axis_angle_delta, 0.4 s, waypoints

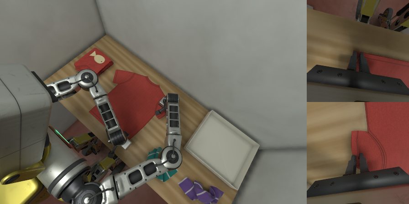R 549 -206 794, 0 -1 -100, -1 100 -1, 11. L 235 -131 794, 0 -1 -100, 0 100 -1, 8. Base. Camera 258 -257 1653, 31 17 -94, 64 -76 8

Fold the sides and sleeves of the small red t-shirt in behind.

right position: -0.1 0.6 -0.4; rotation: -0.29 -0.60 -0.75 0.2; gripper: 0.2
left position: 0.1 0.4 -0.3; rotation: 0.94 -0.34 0.04 0.6; gripper: 0.5
base: 0.0 0.0 0.0
